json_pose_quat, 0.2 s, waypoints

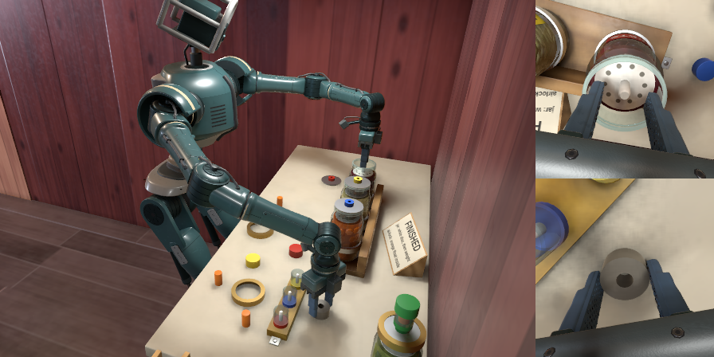R 563 -394 25, 0 0 -100, 50 86 0, 46. L 573 153 189, 0 0 -100, 0 100 0, 42. Base. Camera 686 -1163 791, -29 83 -47, 94 34 2
{"right": {"position": [0.563, -0.394, 0.025], "rotation": [0.002, 0.260, 0.966, 0.002], "gripper": 0.046}, "left": {"position": [0.573, 0.153, 0.189], "rotation": [0.002, -0.002, 1.000, -0.001], "gripper": 0.042}, "base": [0.000, 0.000, 0.000]}

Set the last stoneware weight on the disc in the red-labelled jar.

{"right": {"position": [0.563, -0.390, 0.048], "gripper": 0.042}, "left": {"position": [0.562, 0.161, 0.208]}}
